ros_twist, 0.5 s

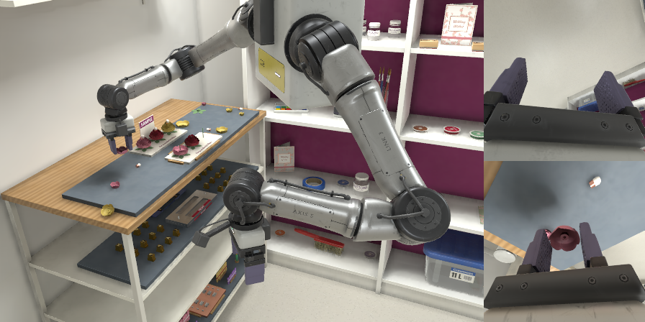R 501 -317 121, 1 -1 -100, -96 -28 0, 41. L 267 363 112, 0 0 -100, 0 -100 0, 94. Base. Camera 462 1119 742, -22 -87 -45, -96 27 -4

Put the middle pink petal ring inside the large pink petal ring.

right_twist: {linear: {x: -0.224, y: -0.088, z: -0.001}, angular: {x: 0.01, y: 0.00, z: 0.16}}
right_gripper: {position: 0.041}
left_twist: {linear: {x: 0.000, y: 0.000, z: 0.000}, angular: {x: 0.00, y: 0.00, z: 0.00}}
left_gripper: {position: 0.094}
cmd_vel: {linear: {x: 0.000, y: 0.000}, angular: {z: 0.000}}
